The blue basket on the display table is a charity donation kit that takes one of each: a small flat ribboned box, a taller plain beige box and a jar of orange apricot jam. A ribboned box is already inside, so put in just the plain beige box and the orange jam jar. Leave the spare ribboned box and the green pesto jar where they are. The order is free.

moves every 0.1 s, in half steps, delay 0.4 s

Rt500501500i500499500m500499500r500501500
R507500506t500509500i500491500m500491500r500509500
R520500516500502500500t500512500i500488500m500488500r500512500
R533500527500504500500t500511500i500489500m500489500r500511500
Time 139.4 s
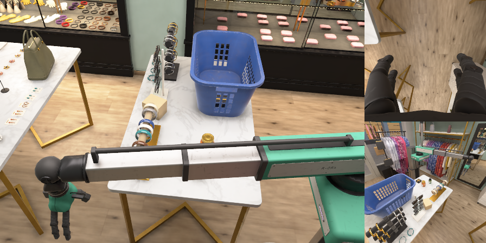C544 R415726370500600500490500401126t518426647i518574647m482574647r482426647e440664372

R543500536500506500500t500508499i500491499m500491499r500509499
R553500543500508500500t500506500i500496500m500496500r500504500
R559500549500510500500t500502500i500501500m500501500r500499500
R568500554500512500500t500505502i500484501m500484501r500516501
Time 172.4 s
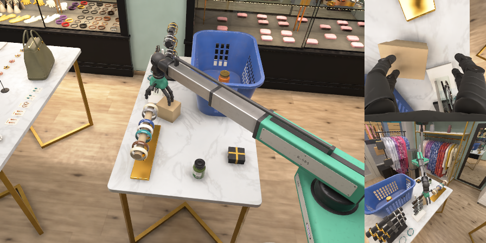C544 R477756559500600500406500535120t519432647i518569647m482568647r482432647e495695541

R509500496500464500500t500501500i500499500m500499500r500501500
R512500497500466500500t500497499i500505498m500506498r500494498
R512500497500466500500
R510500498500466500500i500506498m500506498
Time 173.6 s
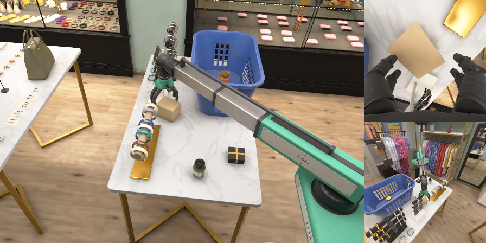C544 R484756557500600500410500457115t519434647i518565646m482566647r482435646e502695539

R509500496500466500500
R509500496500466500500
R510500498500466500500
R508500499500474500500
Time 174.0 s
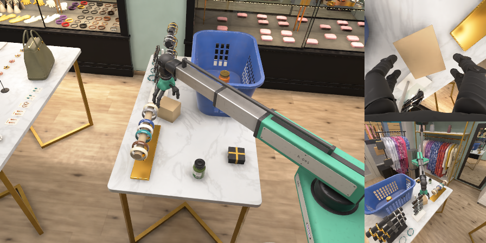C544 R487756557500600500424500435115t519434647i518565646m482566647r482435646e504695539

R506500498500486500500
R502500499500494500500
hold
hold
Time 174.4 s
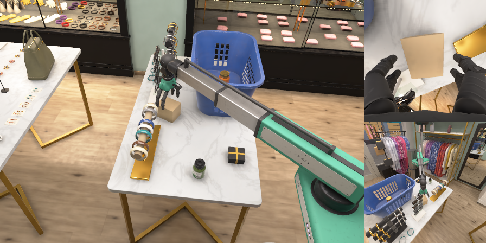C544 R489756556500600500446500416115t519434647i518565646m482566647r482435646e506695538

hold
hold
R500506500
R500518500e501518497
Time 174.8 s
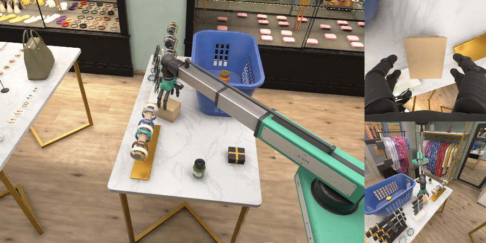C544 R490756556500600500450500414115t519434647i518565646m482566647r482435646e507695538

R500534500e501532497
R500544500e501542497
R500544500e501544497
R500534500e501534497
R500518500e501518497
hold
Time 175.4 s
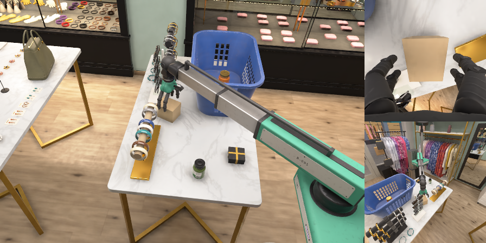C544 R490761556500600500450500414115t519434647i518565646m482566647r482435646e507701538

hold
Rt500504500i500497500m500497500r500503500
Rt500506500i500495500m500495500r500506500
Ri500495500m500495500
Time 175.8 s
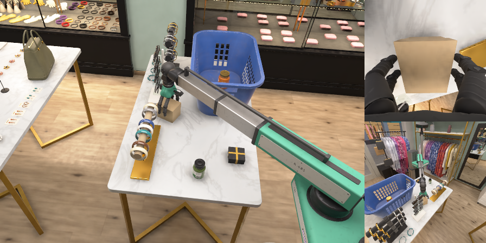C544 R490767556500600500450500414115t519434647i518565646m482566647r482435646e507706538

Ri500495500m500495500r500505500
Rt500502500i500494500m500495500r500506500
Ri500494500m500495500r500506500
Rt500502500i500494500m500495500r500506500
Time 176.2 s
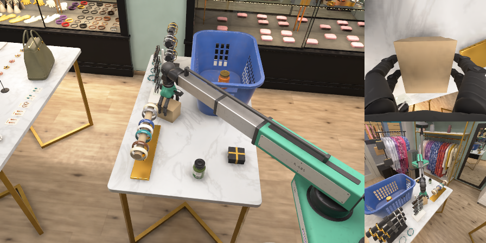C544 R490767556500600500450500414105t519440647i518561646m482561647r482440646e507706538

Rt500503500i500494500m500495500r500506500
Rt500504500i500494500m500495500r500506500
Rt500504500i500494500m500495500r500506500
Rt500504500i500499500m500494500r500501500
Rt500504500m500499500
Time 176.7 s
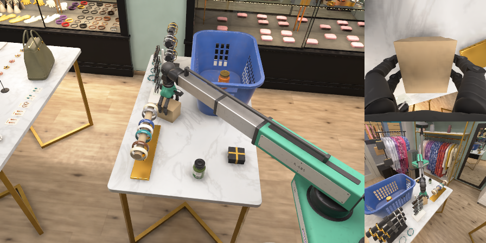C544 R490767556500600500450500414096t519442647i518554646m482555646r482447646e507706538

Rt500504500
Rt499500500i500498501m500498501r500502501
Rt500503501i500491501m500491501r500508501
Rt500504500i500490500m500489500r500509500
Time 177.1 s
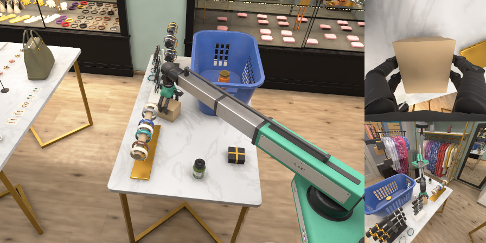C544 R490767556500600500450500414088t519447647i518552646m482551646r482448646e506706538

Rm500491500r500509500
Ri500493500
Rm500493500
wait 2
R500498500
R500492500
R500484500e501484497
R500474500e501474497
R500464500e501464497
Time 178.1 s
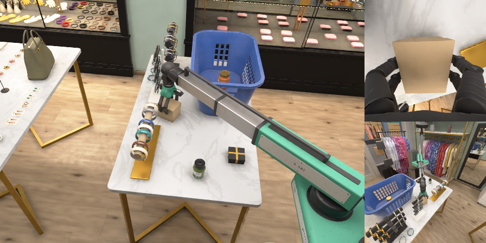C544 R490767556500600500450500414085t518448647i518549647m482549647r482449646e507706538

R500454500e501458497
R500448500e501456497
R500444500e501456497
R500444500e501458497
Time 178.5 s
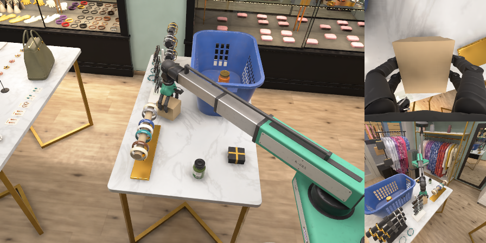C544 R490763556500600500450500414085t518448647i518549647m482549647r482449646e507702538

R500442500e501458497
R500444500e501458497
R500444500e501458497
R500444500e501458497
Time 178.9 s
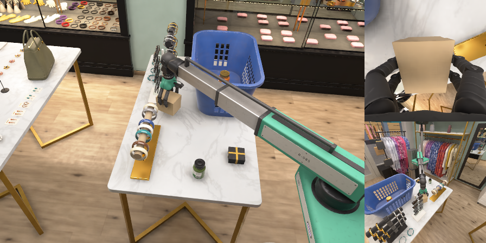C544 R490753556500600500450500414085t518448647i518549647m482549647r482449646e506693538

R500442500e501456497
R500442500e501458497
R500442500e501458497
R500442500e501456497
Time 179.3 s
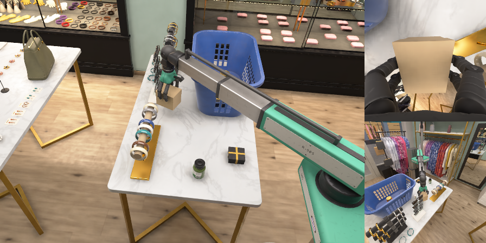C544 R490743556500600500450500414085t518448647i518549647m482549647r482449646e506683538

R500444500e501456497
R500442500e501458497
R500442500e501458497
R500442500e501458497
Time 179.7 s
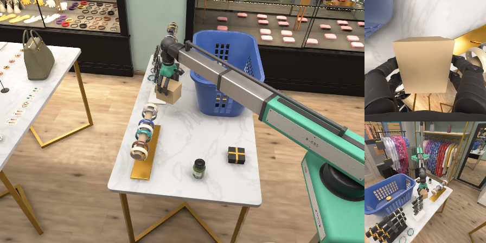C544 R490732556500600500450500414085t518448647i518549647m482549647r482449646e506670538

R500444500e501458497
R500442500e501458497
R500444500e501458497
R500446500e501458497
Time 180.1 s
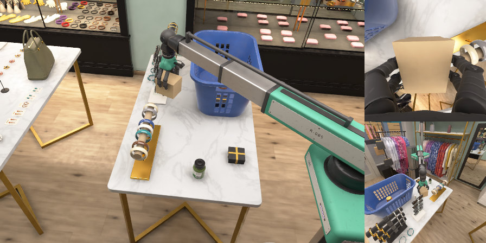C544 R490723556500600500450500414085t518448647i518549647m482549647r482449646e506663538

R500454500e501456497
R502464499e501464497
R502480499e501480497
R500494500
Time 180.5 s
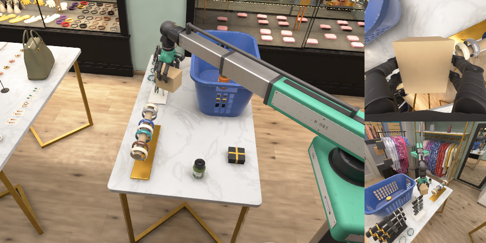C544 R490712556500600500450500414085t518448647i518549647m482549647r482449646e506650538

hold
hold
hold
R499498498508502494500
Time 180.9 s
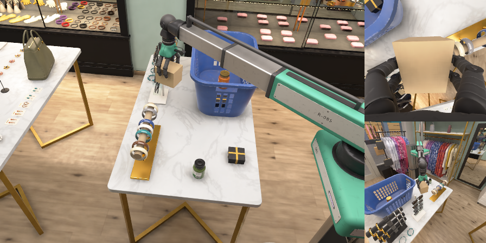C544 R490706556500600500450500414085t518448647i518549647m482549647r482449646e507645538

R499496498518504486500
R499494498522510480500
R498490501524514479500
R500486504526516480500
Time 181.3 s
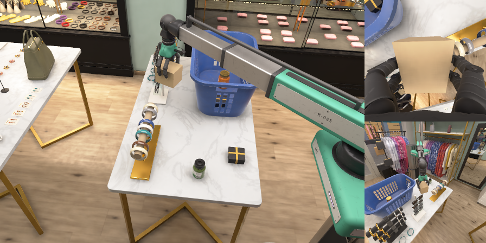C544 R490707556501600500450501414085t518448647i518549647m482549647r482449646e507645538

R505482507527518482500
R509478511528518484500
R514474518528518484500
R521472524528518484500
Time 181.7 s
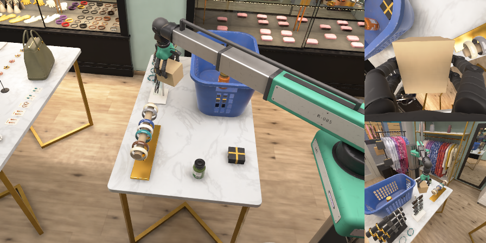C544 R490705557516597517444523420085t518448647i518549647m482550647r482449646e499645530

R528468530531518485500
R536464539531516487500
R543462547531516487500
R552464557528516490500
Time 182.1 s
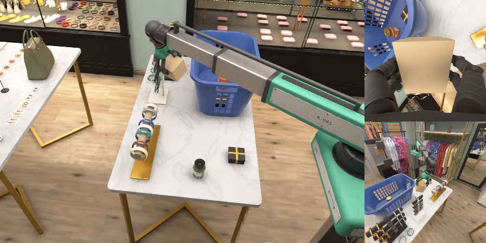C544 R494699561533588536438548438085t518448647i518550647m482550647r482449646e492645523

R557468563526514494500
R565478568522514500500
R574490573515514505500
R576504574507514512500
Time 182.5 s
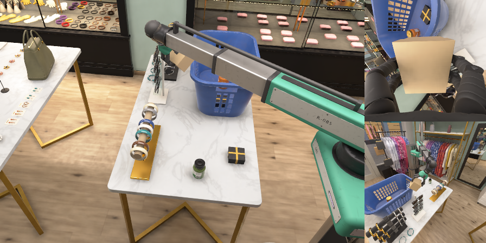C544 R503691572545574549436566460085t518448647i518550647m482550647r482449646e494645525

R576516573501514517500
R575524571496514521500
R574530573493514525500
R572532574490514528500
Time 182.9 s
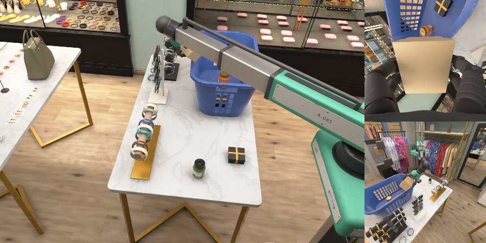C544 R519688588548570552430567474085t518448647i518550647m482550647r482449646e506645538

R571534572487516527500
R572532574486516528500
R573530576484518528500
R573528576481518527500
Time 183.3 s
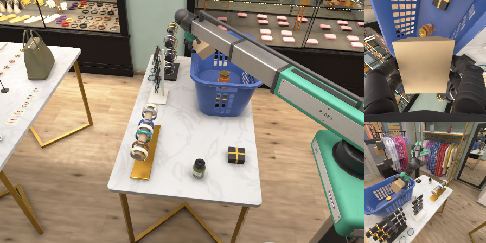C544 R535695604540581543417551480085t518448647i518550647m482550647r482449646e525645557

R572524579481518527500
R571520581482518525500
R571514581483518522500
R569510577485520521500
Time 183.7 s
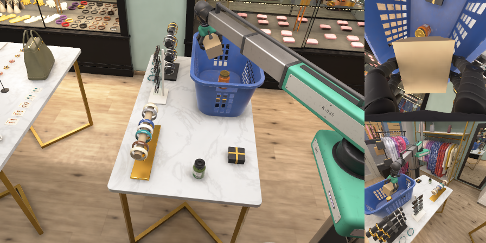C544 R551702620526593527406530487085t518448647i518550647m482550647r482449646e546645581

R565508573484520520500
R558504567485518517500
R551502559488514514500
R541500548490510508500
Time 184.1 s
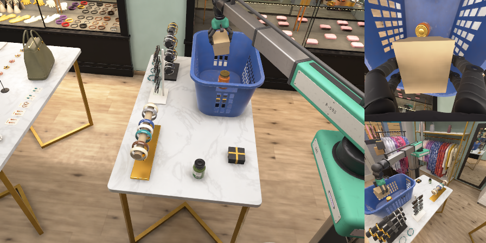C544 R566706638511599512401512498085t518448647i518550647m482550647r482449646e567645607

R530500535493506505500
R515500520497504503500
hold
hold
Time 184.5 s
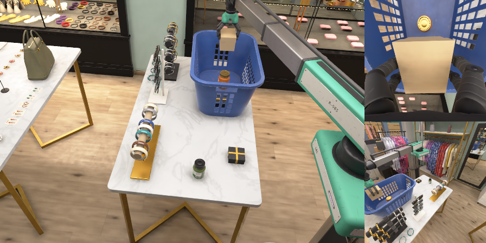C544 R576706650502600503400502508085t518448647i518550647m482550647r482449646e579645622

hold
R500500500
hold
hold
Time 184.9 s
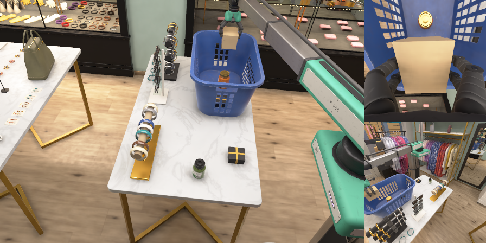C544 R579706653500600500401500511085t518448647i518550647m482550647r482449646e584645629

R499500498
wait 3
R500502500
R500508500e501510502
R500518500e501518502
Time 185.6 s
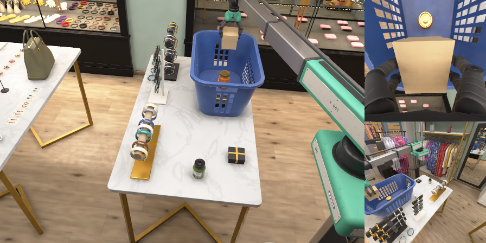C544 R578706653500600500401500511085t518448647i518550647m482550647r482449646e584645628

R500528500e501530502
R500538500e501536502
R500546500e501542502
R500554500e501544502
R500556500e501544502
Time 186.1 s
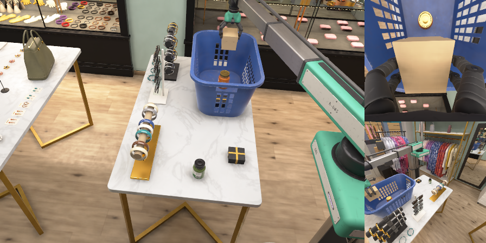C544 R578708653500600500401500511085t518448647i518550647m482550647r482449646e584647628

R500556500e501542502
R500556500e501542502
R500556500e501542502
R500556500e501542502
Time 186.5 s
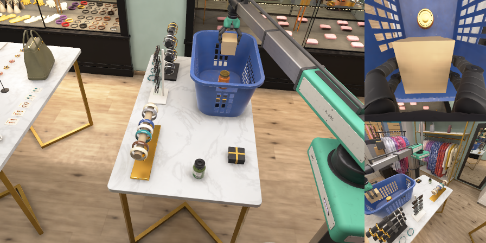C544 R579717653500600500401500511085t518448647i518550647m482550647r482449646e584656628

R500554500e501542502
R500558500e501542502
R500556500e501542502
R500556500e501542502
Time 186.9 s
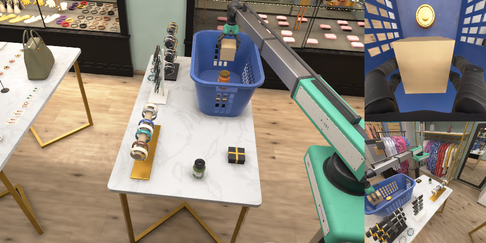C544 R579727653500600500401500511085t518448647i518550647m482550647r482449646e584666628

R500556500e501542502
R500554500e501542502
R500556500e501542502
R500556500e501544502
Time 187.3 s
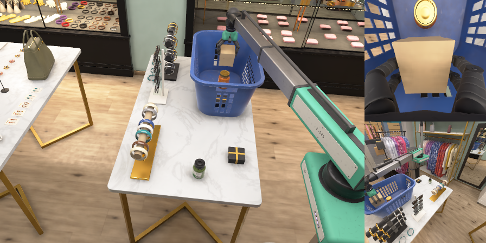C544 R579739653500600500401500511085t518448647i518550647m482550647r482449646e584678628

R499554498e501542502
R499554498e501542502
R500554500e499542503
R500554500e499542503
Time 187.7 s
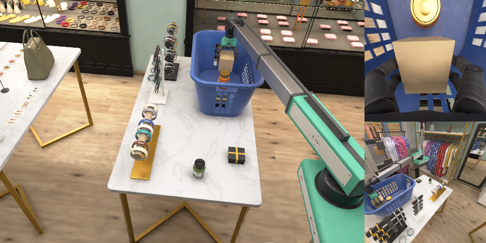C544 R579747653500600500401500511085t518448647i518550647m482550647r482449646e584686628

R500550500e499542503
R500540500e499542503
R500528500e499528503
R500514500e501514502
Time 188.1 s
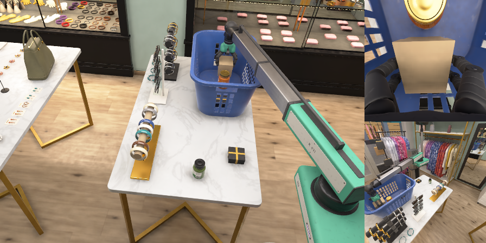C544 R579757653500600500401500511085t518448647i518550647m482550647r482449646e584696628

hold
hold
hold
hold
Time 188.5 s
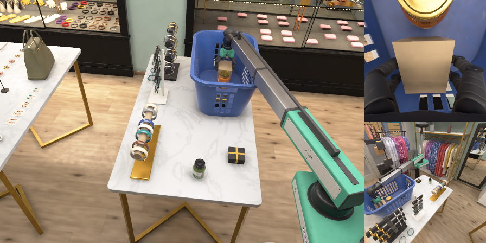C544 R579766653500600500401500511086t518448647i518550647m482550647r482449646e584705628

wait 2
Ri499494500m499494500r499508500
Rt500502500i500497500m500497500r500503500
Rt500499500i500501500m500501500r500499500
Rt500498500i500502500m500502500r500498500
Rt500497500i500503500m500503500r500497500
Rt500496500i500504500m500504500r500496500
Rt500493500i500508500m500508500r500493500
Rt500495500
hold
Rr500499500
